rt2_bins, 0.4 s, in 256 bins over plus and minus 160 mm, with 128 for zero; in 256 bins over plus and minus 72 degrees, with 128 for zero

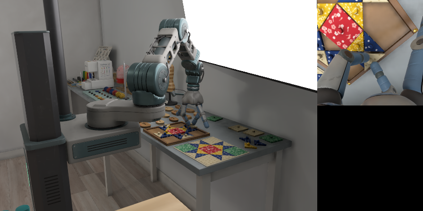R 529 132 42, -7 0 -100, 100 0 -7, 10, tips 0 -15 158, 122 0 140, 0 14 157, -121 0 141. Base. Camera -245 -963 465, 46 85 -24, 87 -48 -3

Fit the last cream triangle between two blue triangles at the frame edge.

0 128 128 121 129 127 128 243 128 128 128 128 128 128 128 128 128 127 128 127 128 128 128
